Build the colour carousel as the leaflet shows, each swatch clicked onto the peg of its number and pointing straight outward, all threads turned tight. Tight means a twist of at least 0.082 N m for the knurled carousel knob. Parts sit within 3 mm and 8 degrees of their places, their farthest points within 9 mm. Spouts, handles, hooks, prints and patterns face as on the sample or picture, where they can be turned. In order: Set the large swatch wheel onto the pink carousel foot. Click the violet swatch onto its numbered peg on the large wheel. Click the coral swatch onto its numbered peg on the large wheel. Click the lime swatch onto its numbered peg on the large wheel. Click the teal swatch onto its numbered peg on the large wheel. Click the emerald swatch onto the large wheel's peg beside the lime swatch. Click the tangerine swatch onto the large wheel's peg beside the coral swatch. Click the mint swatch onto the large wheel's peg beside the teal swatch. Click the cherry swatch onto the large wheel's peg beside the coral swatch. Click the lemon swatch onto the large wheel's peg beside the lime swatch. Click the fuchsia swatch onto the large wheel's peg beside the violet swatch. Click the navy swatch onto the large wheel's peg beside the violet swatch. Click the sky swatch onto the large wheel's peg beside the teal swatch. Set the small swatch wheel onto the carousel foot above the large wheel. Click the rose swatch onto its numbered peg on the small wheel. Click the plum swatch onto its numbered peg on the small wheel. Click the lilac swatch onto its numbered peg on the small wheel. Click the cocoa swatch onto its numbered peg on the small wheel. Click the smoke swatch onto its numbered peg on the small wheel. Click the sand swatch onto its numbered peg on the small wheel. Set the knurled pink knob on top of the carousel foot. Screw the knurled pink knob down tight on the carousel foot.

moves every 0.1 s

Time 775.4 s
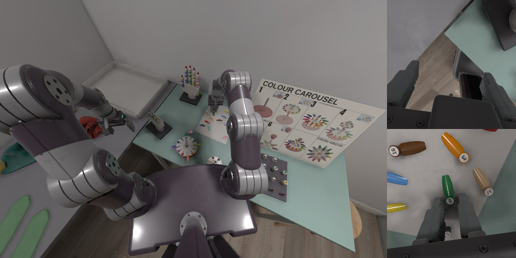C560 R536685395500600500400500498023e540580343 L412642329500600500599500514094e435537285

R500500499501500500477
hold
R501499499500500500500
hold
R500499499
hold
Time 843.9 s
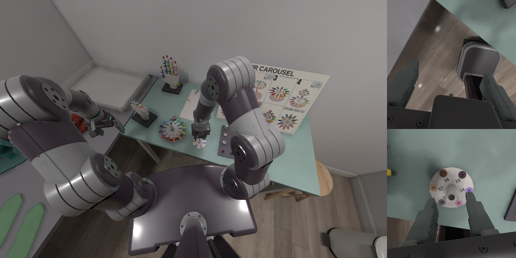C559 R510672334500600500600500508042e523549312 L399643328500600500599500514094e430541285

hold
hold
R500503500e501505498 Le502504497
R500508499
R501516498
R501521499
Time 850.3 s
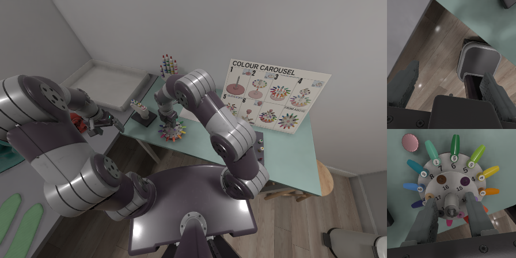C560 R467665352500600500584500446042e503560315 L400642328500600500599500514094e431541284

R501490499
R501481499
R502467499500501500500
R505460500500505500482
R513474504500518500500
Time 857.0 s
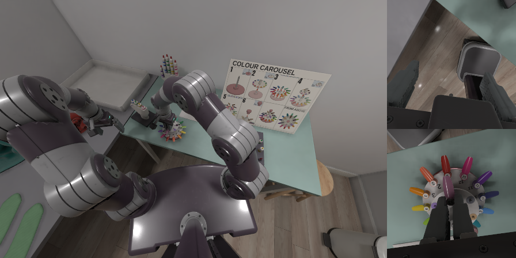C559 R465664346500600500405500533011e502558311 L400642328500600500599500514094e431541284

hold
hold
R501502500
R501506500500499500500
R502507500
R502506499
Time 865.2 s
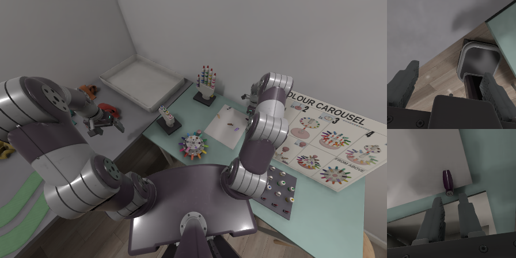C560 R598679372519596481569500572023e569576335 L399642328500600500599500514094e431541283

hold
R499499499
hold
hold
R500504499500502500500
R500508499500503500500
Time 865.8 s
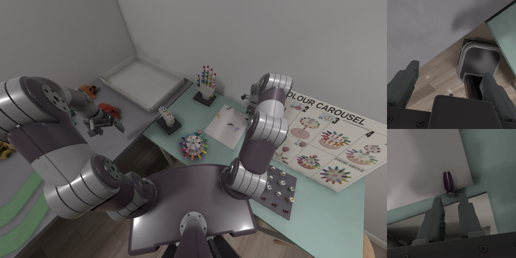C560 R598680372519596481570500571023e569576335 L399642328500600500599500514094e431541284

R499509499500503500500
R499508499501503500500
R500505499
R500501499
hold
R499499499500500500477
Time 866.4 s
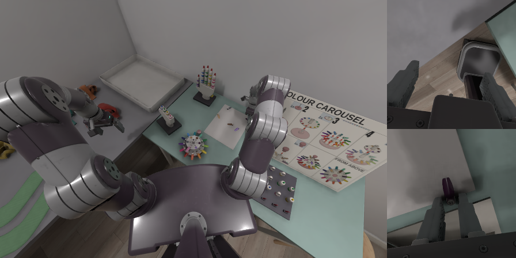C560 R598684372518596481573500569023e570579336 L399642328500600500599500514094e431541283

R500499499
hold
hold
hold
hold
R497490498500498500500
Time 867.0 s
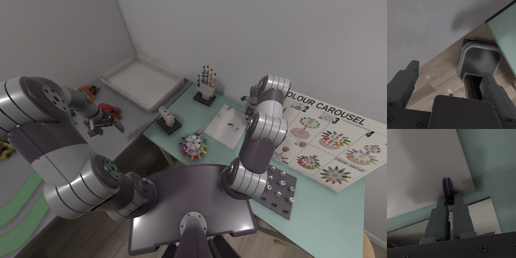C560 R598683372518596481572500569011e570579336 L399642328500600500599500514094e431541283

R494482496500492500500
R484484490500479500500
R473489485500465499500
R466491482499456499500
R463491481499453500500
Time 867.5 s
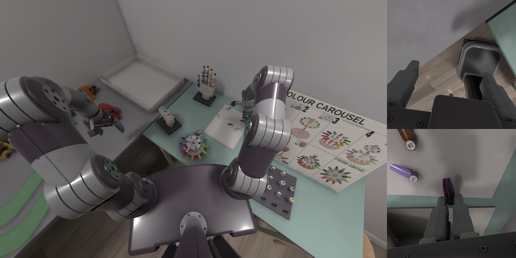C560 R585676366527596494524499597011e561566330 L399642328500600500599500514094e431541284

R462492481499452500500
R462492481499451500500
R461492481499451500500
R461492481499451500500
R460492481499451500500
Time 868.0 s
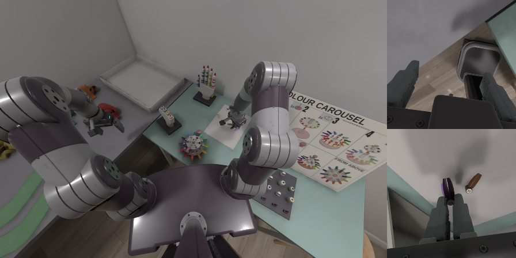C559 R564672356521596517436500577011e550554317 L399642328500600500599500514094e431541284

R459492481499450500500
R459492481499451500500
R459493480499451500500
R458493480499450500500
R457492479499450500500
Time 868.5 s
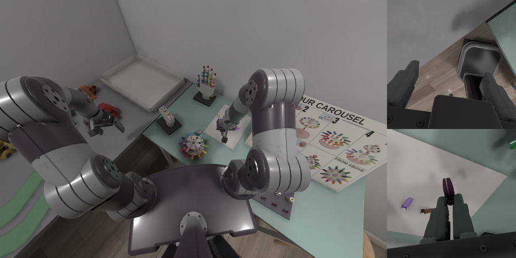C559 R543668346502596527400501504011e543548302 L399642328500600500599500514094e431542284

R458492479499451500500
R458492478500451501500
R458492478500451501500e492493492
R458492478499450500500e490492497 Le500500500
R459493478499451499500e487493502 Le500501500
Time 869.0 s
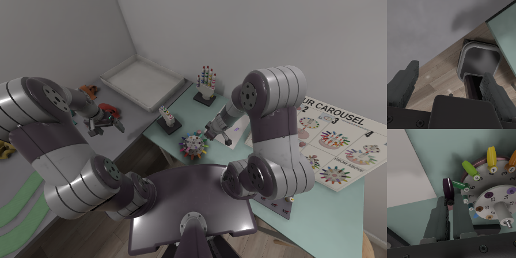C559 R518664331479597515445500417011e538544297 L399642328500600500599500514094e431542284

R461494479500454500500
R472498485500467501500
R483502491500480501500
R493502497500491501500
hold
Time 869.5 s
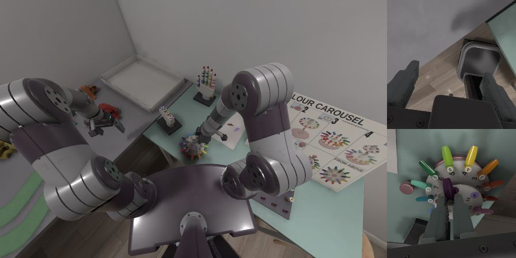C559 R508664325473596504485500401011e534544298 L399643328500600500599500514094e431542284

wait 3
R501499500
hold
hold
R501500498500499499500
R500501496500497499500
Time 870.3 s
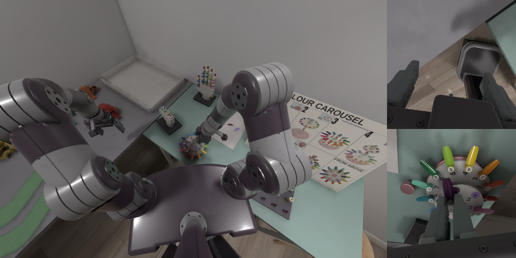C559 R508664325474596504486500401011e534544298 L399643328500600500599500514094e431542284

R499502495500496500500
R499504495500497500500
R500505497500498500500
R500505498
R501505499
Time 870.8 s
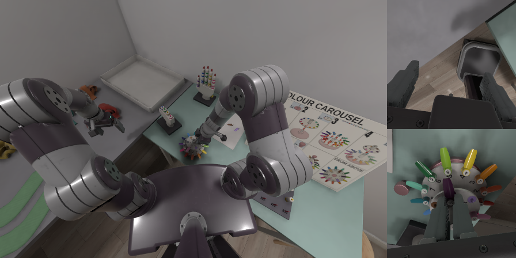C559 R508666324474597503491500400011e533545298 L399643328500600500599500514094e431542284

R501507499
R501508499
R501509499
hold
hold
R501506499
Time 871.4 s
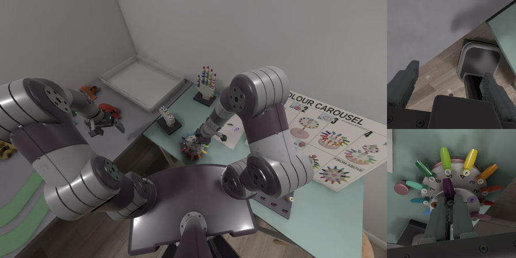C559 R508666324473596503491501400011e533546299 L399643329500600500599500514094e431542285

R500503499
hold
hold
R500505499
R500507499
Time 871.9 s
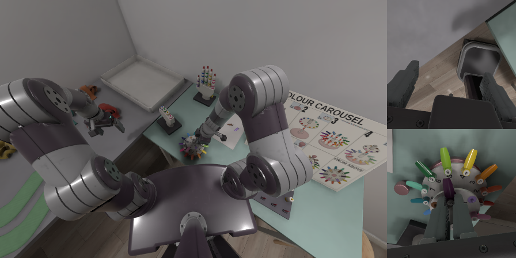C559 R508666324474596503491501400011e533545299 L399643329500600500599500514094e431542284

R500508499
R500509499
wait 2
R500506499
R500502499
R500499499
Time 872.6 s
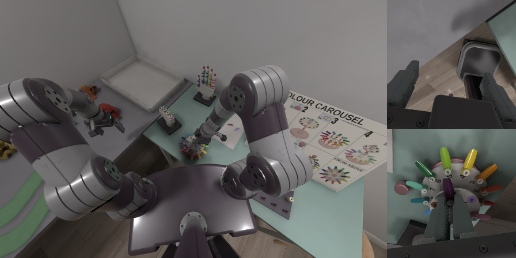C559 R508666324474597503491500400011e533545299 L399643328500600500599500514094e431542284

R500496499
hold
hold
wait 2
R501499499
R501500498
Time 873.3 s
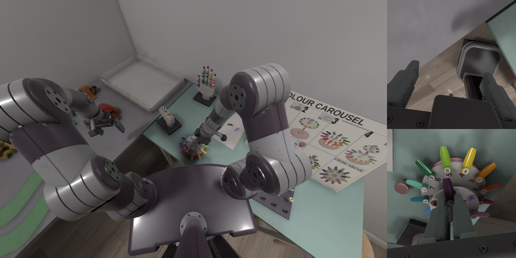C559 R508665323474597502491500400011e533544298 L399643328500600500599500514094e431542284

R501502498
R501505499
R500506500
R500505499
R500504499
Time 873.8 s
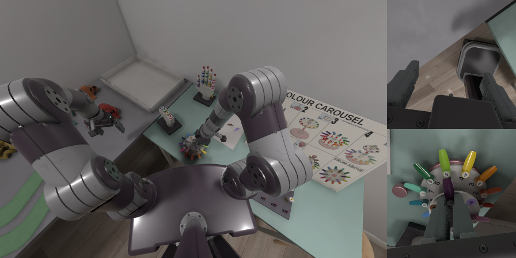C559 R508667323474597502491500400011e533546299 L399643328500600500599500514094e431542284

R500503500
hold
hold
hold
R500501500
R500499500500500500510
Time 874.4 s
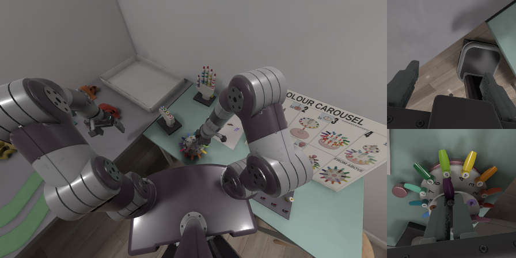C559 R508667323474596502491500400011e533546299 L399643328500600500599500514094e431542284

R500499500500500500508
hold
R500499499
R501497499
R503487500501502500500
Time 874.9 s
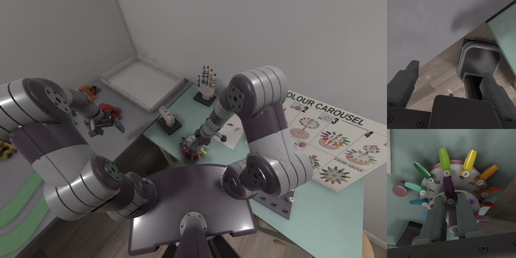C559 R508666323474596502490500400019e533546299 L399643328500600500599500514094e431542284

R508479503501508501500
R522483512500522501500
R534493518499533501500
R527499513500525500500
R512500504500510499500
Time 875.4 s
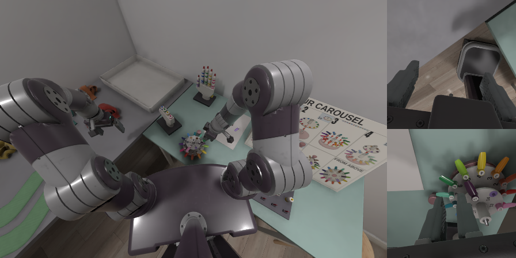C559 R518661329476596512455500411019e538541296 L399643328500600500599500514094e431542284

R502500499
R500500498
hold
R501500498
R506501501499505500504
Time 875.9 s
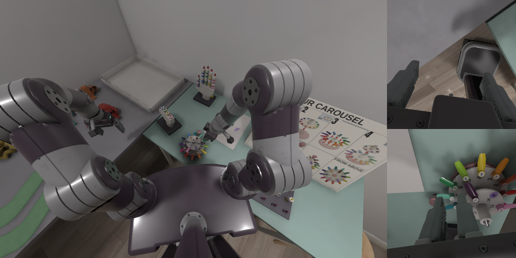C559 R518661329476596512454500411019e538541296 L399643328500600500599500514094e431542284

R525504512499524500500
R544508523500543500500
R553512526501552501500
R554514525500553500500
R554515524497553499500
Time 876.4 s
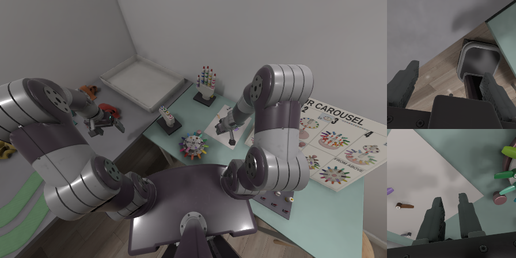C559 R541667342492597524404498474023e545545302 L399643328500600500599500514094e431542284

R550514522495549499500
R536510516495536499500
R524506510495524500500
R517504506496517501500
R515504505496516501500
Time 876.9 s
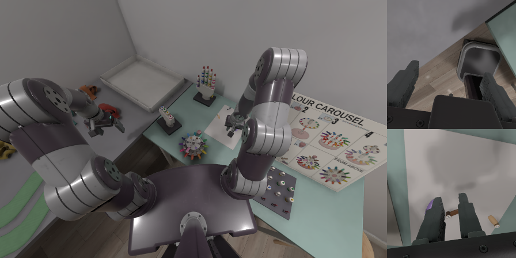C560 R556672349502599516403498525023e552548319 L399643328500600500599500514094e431542283

R515504505495516501500
R515504506494516502500e509508507 Le500500501
R522504513494523504500e514513502
R533510517491537508500
R535510521493542510500
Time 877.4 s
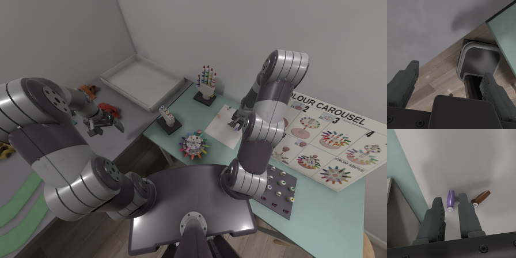C559 R571676356502600502428500570023e560553326 L399642328500600500599500514094e432542283

R526513515497531506500
R515509507500517501500
R505503502
hold
R499499499500500499500
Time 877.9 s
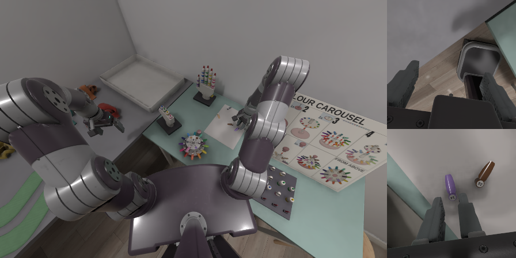C560 R576680359500600500445500583023e566559329 L399642328500600500599500514094e431542283

hold
hold
hold
R501499501
R502499503
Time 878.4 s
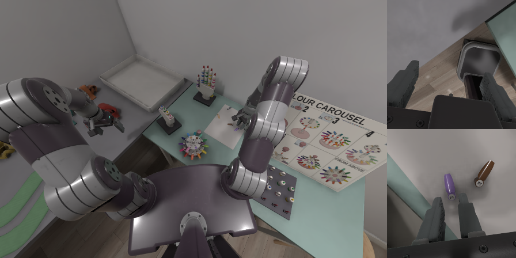C560 R576680359500600500445500583023e566559329 L399642328500600500599500514094e431542283

R501499503
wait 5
R500499498
hold
hold
hold
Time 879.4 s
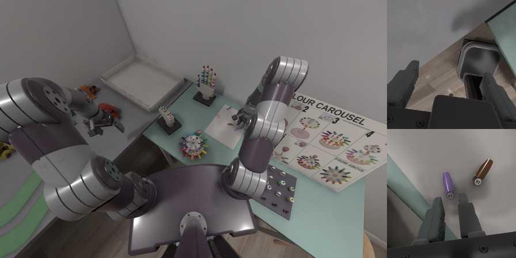C560 R576680360500600500445500583023e566559329 L399642328500600500599500514094e431542283

R500504499
R500508498
R500509498
R500508498
R500505499
